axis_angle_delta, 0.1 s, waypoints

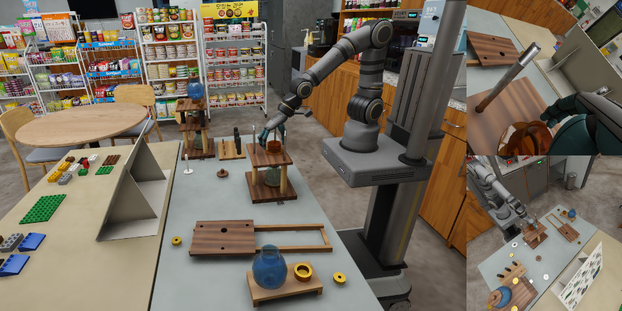R 436 80 187, 0 -1 -100, 98 20 0, 65, tips 12 -2 105, 18 76 106, 4 75 106. Base. Camera 650 969 615, -6 -89 -46, -99 10 -5

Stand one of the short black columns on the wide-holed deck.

position: 0.1 0.0 1.2; rotation: 0.22 -0.07 -0.97 0.4; gripper: 6.5; thumb: 0.0 0.2 0.0; index: 0.0 0.2 0.0; middle: 0.0 0.2 0.0
base: 0.0 0.0 0.0
